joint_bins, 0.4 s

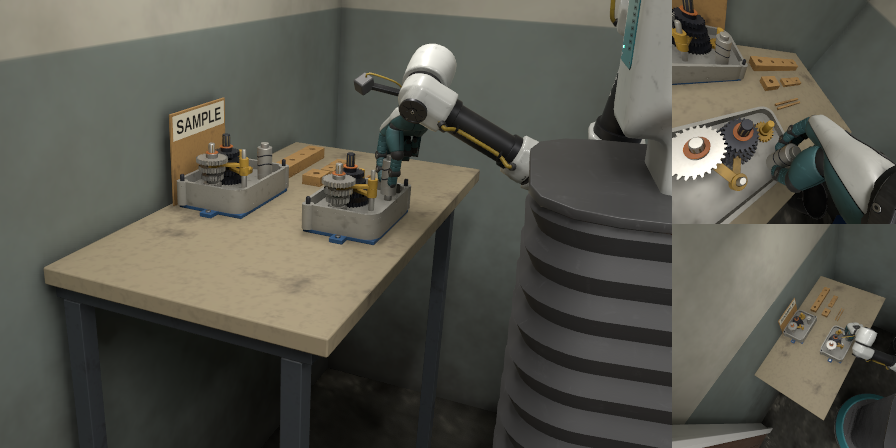R joints 2 16 119 -13 -102 64, 388 -370 876, 4 8 -100, 42 -90 -6, 20, tips 15 29 124, 24 63 125, 6 64 125, -10 43 55, -22 42 51. Torso joints 359. Base. Camera 186 857 1261, 22 -91 -36, -97 -25 4

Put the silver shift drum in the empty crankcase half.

131 118 123 110 131 118 14 128 128 128 128 128 128 128 128 128 128 128 128 128 128 128 128 128 128 128
